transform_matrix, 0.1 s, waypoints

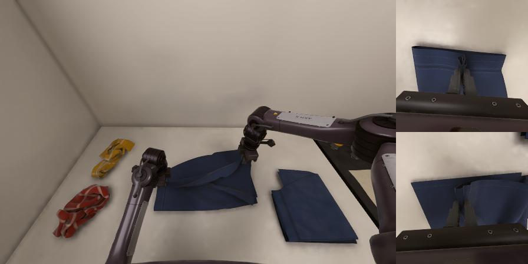R 535 -234 881, -1 0 -100, -100 -4 1, 9. L 431 161 853, 0 0 -100, 100 4 0, 5. Base. Head 0 46. Camera 136 -1 1503, 69 0 -72, 0 -100 0
right matrix: 0.044 -0.999 -0.006 0.535 -0.999 -0.044 -0.002 -0.234 0.002 0.006 -1.000 0.881; gripper: 0.009
left matrix: -0.042 0.999 -0.003 0.431 0.999 0.042 0.002 0.161 0.003 -0.003 -1.000 0.853; gripper: 0.005
base: 0.000 0.000 0.000
head: 0.001 0.799

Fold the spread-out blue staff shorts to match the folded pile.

right matrix: 0.043 -0.999 0.004 0.566 -0.999 -0.043 -0.003 -0.233 0.004 -0.004 -1.000 0.858; gripper: 0.005
left matrix: -0.027 1.000 0.000 0.439 1.000 0.027 0.001 0.162 0.001 0.000 -1.000 0.844; gripper: 0.003
base: -0.001 0.000 0.000
head: 0.001 0.816
